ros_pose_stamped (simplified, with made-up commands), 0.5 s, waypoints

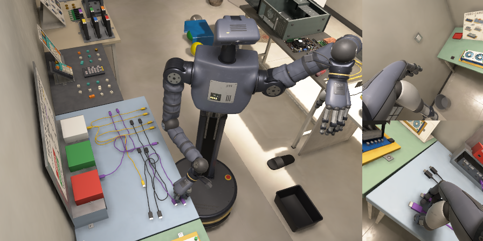R 441 -123 15, 6 4 -100, 59 -81 1, 15, tips 15 26 124, 15 67 125, 7 43 75, -10 40 66, -21 39 60. L 449 303 704, 0 0 -100, -100 0 0, 96, tips 15 12 123, 21 -106 124, 4 -106 125, -13 -107 122, -28 -104 102. Base. Camera 1191 -116 1423, -67 -4 -74, -11 99 5
right_pose: {position: {x: 0.4408, y: -0.1226, z: 0.0146}, orientation: {x: -0.950, y: -0.310, z: -0.036, w: 0.009}}
right_gripper: {position: 0.0148}
right_thumb: {thumb_x: 0.0151, thumb_y: 0.0257, thumb_z: 0.1245}
right_index: {index_x: 0.0147, index_y: 0.0675, index_z: 0.1255}
right_middle: {middle_x: 0.0065, middle_y: 0.0434, middle_z: 0.0746}
right_ring: {ring_x: -0.0098, ring_y: 0.0400, ring_z: 0.0658}
right_little: {little_x: -0.0211, little_y: 0.0393, little_z: 0.0597}
left_pose: {position: {x: 0.4486, y: 0.3026, z: 0.7041}, orientation: {x: -0.707, y: 0.707, z: -0.001, w: 0.001}}
left_gripper: {position: 0.0960}
left_thumb: {thumb_x: 0.0150, thumb_y: 0.0120, thumb_z: 0.1231}
left_index: {index_x: 0.0211, index_y: -0.1057, index_z: 0.1242}
left_middle: {middle_x: 0.0040, middle_y: -0.1062, middle_z: 0.1253}
left_ring: {ring_x: -0.0126, ring_y: -0.1069, ring_z: 0.1215}
left_little: {little_x: -0.0282, little_y: -0.1044, little_z: 0.1022}
base: {forward: 0.0000, left: 0.0000, turn_left: 0.000}

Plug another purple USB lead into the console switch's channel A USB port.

right_pose: {position: {x: 0.4408, y: -0.1227, z: 0.0088}, orientation: {x: -0.950, y: -0.311, z: -0.032, w: 0.010}}
right_gripper: {position: 0.0058}
right_thumb: {thumb_x: 0.0148, thumb_y: 0.0324, thumb_z: 0.1247}
right_index: {index_x: 0.0154, index_y: 0.0610, index_z: 0.1257}
right_middle: {middle_x: 0.0065, middle_y: 0.0433, middle_z: 0.0745}
right_ring: {ring_x: -0.0100, ring_y: 0.0406, ring_z: 0.0659}
right_little: {little_x: -0.0209, little_y: 0.0391, little_z: 0.0590}
left_pose: {position: {x: 0.4509, y: 0.3023, z: 0.7037}, orientation: {x: -0.707, y: 0.707, z: 0.000, w: 0.000}}
base: {forward: 0.0001, left: 0.0000, turn_left: 0.001}
